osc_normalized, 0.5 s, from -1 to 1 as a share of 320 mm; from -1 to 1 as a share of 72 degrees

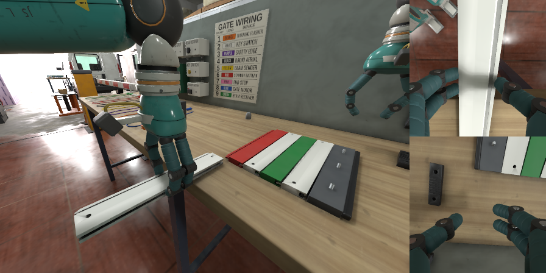R 569 -424 963, 0 1 -100, 61 80 1, 39, tips 0 -29 146, 12 27 146, -12 28 147. L 414 68 880, -2 3 -100, 73 68 1, 42, tips 0 30 145, 12 -29 146, -12 -30 146. Base. Head 0 24. Camera 200 0 1054, 91 0 -41, 0 -100 0

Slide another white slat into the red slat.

[0.000, 0.000, 0.000, 0.000, 0.000, 0.000, 0.37, 0.000, 0.000, 0.000, 0.000, 0.000, 0.000, 0.000, 0.000, 0.000, 0.017, -0.018, -0.003, 0.000, 0.000, 0.000, 0.56, 0.000, 0.000, 0.000, 0.000, 0.000, 0.000, 0.000, 0.000, 0.000, 0.000, 0.000, 0.000, 0.000, 0.000]
